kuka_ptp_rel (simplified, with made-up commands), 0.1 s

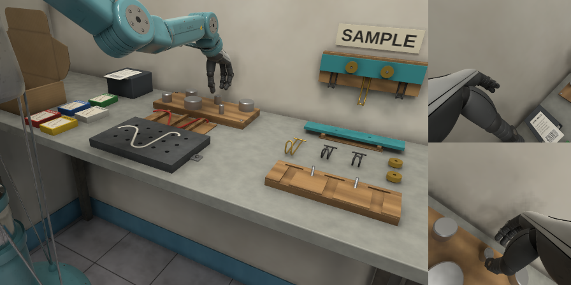R joints 44 18 -22 55 22 -55 9, 634 -289 77, 0 0 -100, 100 -2 0, 39, tips 15 20 124, 21 74 125, 4 74 125. L joints 95 17 -70 92 57 -97 66, 536 45 414, 0 0 -100, -100 0 0, 96, tips 15 12 123, 21 -106 124, 4 -106 125. Torso joints 414. Base. Camera -193 -853 384, 73 51 -45, 58 -81 2

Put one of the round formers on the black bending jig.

R: GRIP(39.6)
